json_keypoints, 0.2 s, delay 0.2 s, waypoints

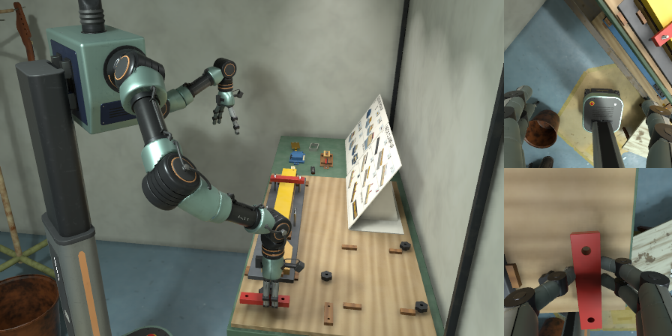R 258 -540 60, 0 0 -100, -71 -70 0, 24, tips 0 -21 145, 12 20 146, -12 20 146. L 592 183 278, 0 0 -100, 0 -100 0, 126, tips 0 75 145, 12 -74 147, -12 -74 147. Base. Camera -393 -1340 936, 53 73 -42, 81 -59 0
{"right": {"points": [257.6, -539.6, 179.5, 273.3, -524.1, 59.6, 242.2, -555.0, 59.5], "thumb": [0.0, -21.0, 144.6], "index": [11.5, 19.9, 145.7], "middle": [-11.5, 20.1, 145.7]}, "left": {"points": [591.7, 183.3, 397.9, 591.7, 110.2, 278.0, 592.0, 256.3, 277.9], "thumb": [0.0, 75.1, 145.5], "index": [11.5, -74.1, 146.5], "middle": [-11.5, -74.1, 146.5]}, "base": [0.0, 0.0, 0.000]}

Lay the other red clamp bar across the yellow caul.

{"right": {"points": [259.9, -540.0, 179.4, 270.3, -529.2, 59.4, 249.2, -550.8, 59.4], "thumb": [0.0, 3.9, 132.7], "index": [11.5, 1.8, 138.5], "middle": [-11.5, 1.4, 138.3]}, "left": {"points": [591.2, 183.4, 398.0, 591.2, 110.3, 278.0, 591.5, 256.4, 278.0]}, "base": [0.0, -0.3, -0.001]}
